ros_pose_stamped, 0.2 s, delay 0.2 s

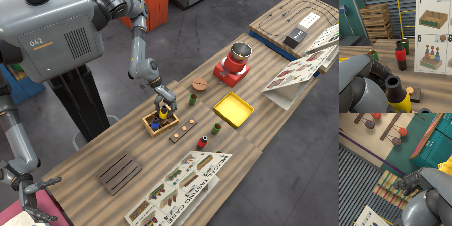R 459 -284 218, 60 79 14, 80 -60 0, 96, tips 17 -13 122, 29 106 123, 6 107 125, -18 107 121. L 384 251 146, 28 -34 -90, -77 -64 0, 30, tips 17 -22 123, 26 -70 125, 6 -69 125, -14 -42 56. Camera 748 -98 979, -35 38 -86, 63 78 8
right_pose: {position: {x: 0.4593, y: -0.2843, z: 0.2180}, orientation: {x: -0.587, y: -0.294, z: -0.676, w: 0.334}}
right_gripper: {position: 0.0960}
right_thumb: {thumb_x: 0.0169, thumb_y: -0.0127, thumb_z: 0.1219}
right_index: {index_x: 0.0291, index_y: 0.1060, index_z: 0.1235}
right_middle: {middle_x: 0.0056, middle_y: 0.1070, middle_z: 0.1246}
right_ring: {ring_x: -0.0180, ring_y: 0.1068, ring_z: 0.1211}
left_pose: {position: {x: 0.3840, y: 0.2509, z: 0.1455}, orientation: {x: 0.881, y: -0.416, z: 0.205, w: 0.095}}
left_gripper: {position: 0.0303}
left_thumb: {thumb_x: 0.0167, thumb_y: -0.0224, thumb_z: 0.1232}
left_index: {index_x: 0.0256, index_y: -0.0696, index_z: 0.1247}
left_middle: {middle_x: 0.0056, middle_y: -0.0688, middle_z: 0.1247}
left_ring: {ring_x: -0.0135, ring_y: -0.0424, ring_z: 0.0561}

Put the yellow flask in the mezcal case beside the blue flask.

right_pose: {position: {x: 0.4594, y: -0.2842, z: 0.2179}, orientation: {x: -0.587, y: -0.294, z: -0.676, w: 0.335}}
right_thumb: {thumb_x: 0.0168, thumb_y: -0.0127, thumb_z: 0.1219}
right_index: {index_x: 0.0291, index_y: 0.1059, index_z: 0.1235}
left_pose: {position: {x: 0.3846, y: 0.2521, z: 0.1126}, orientation: {x: 0.882, y: -0.415, z: 0.201, w: 0.097}}
left_gripper: {position: 0.0156}
left_thumb: {thumb_x: 0.0194, thumb_y: -0.0478, thumb_z: 0.1157}
left_index: {index_x: 0.0246, index_y: -0.0559, index_z: 0.1209}
left_middle: {middle_x: 0.0056, middle_y: -0.0548, middle_z: 0.1196}
left_ring: {ring_x: -0.0133, ring_y: -0.0420, ring_z: 0.0568}
